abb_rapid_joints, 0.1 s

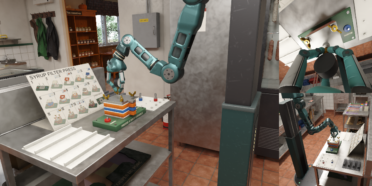R joints -4 11 118 22 -95 158, 454 71 158, -4 4 -100, -81 -58 1, 12, tips 0 -11 151, 13 7 151, -14 8 152. Torso joints 831. Base. Camera -231 902 435, 53 -80 -27, -84 -54 -4
MoveAbsJ [-3.6,11.3,118.2,22.0,-95.1,158.2], vmax, fine, tool0;
g_MoveTo 11.6;
Set_thumb [0.0,-11.1,151.4];
Set_index [12.7,7.3,150.6];
Set_middle [-14.4,8.3,151.6];
Set_torso [830.7];
Set_base [0.0,0.0,0.0];

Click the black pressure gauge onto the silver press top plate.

MoveAbsJ [-3.6,10.7,117.7,22.0,-94.1,157.8], vmax, fine, tool0;
g_MoveTo 21.3;
Set_thumb [-1.0,15.0,134.4];
Set_index [-17.3,-7.7,128.5];
Set_middle [19.5,-12.6,122.6];
